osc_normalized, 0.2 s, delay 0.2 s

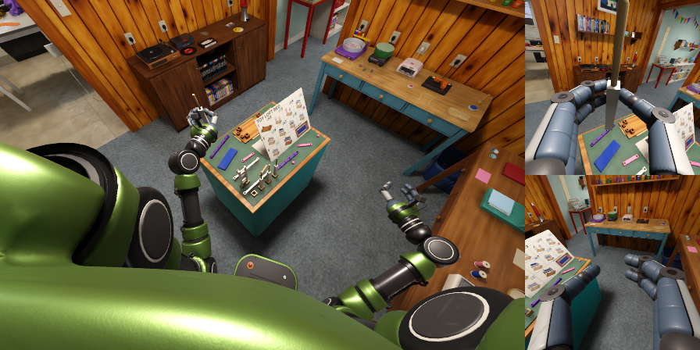R 514 -361 425, 96 -8 -27, -8 -100 2, 34, tips 0 -26 145, 12 25 146, -12 25 146. L 543 398 542, 84 53 -7, 54 -84 3, 11, tips 0 15 145, 12 -14 146, -12 -14 147. Base. Camera 93 22 1025, 47 14 -87, 30 -96 0

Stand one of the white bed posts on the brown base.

[0.000, 0.000, 0.000, 0.000, 0.000, 0.000, 0.47, 0.000, 0.000, 0.000, 0.000, 0.000, 0.000, 0.000, 0.000, 0.000, 0.000, 0.000, 0.000, 0.000, 0.000, 0.000, 1.00, 0.000, 0.000, 0.000, 0.000, 0.000, 0.000, 0.000, 0.000, 0.000, -0.016, 0.026, -0.009]
